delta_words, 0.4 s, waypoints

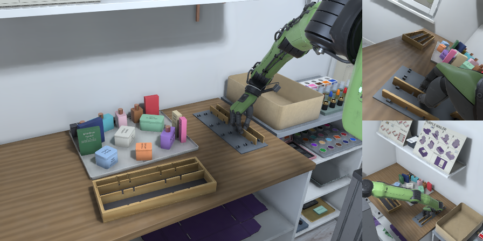R 249 631 1090, 8 99 -15, -87 0 -49, 1, tips 14 40 123, 20 56 126, 3 55 125, -10 40 66. Base. Camera 662, 1 48 88, 100 -2 0

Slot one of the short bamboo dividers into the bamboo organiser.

R up 39 away 1 tipaway 0 close 1t499498503i501498499m501499501r500500500 B500500500
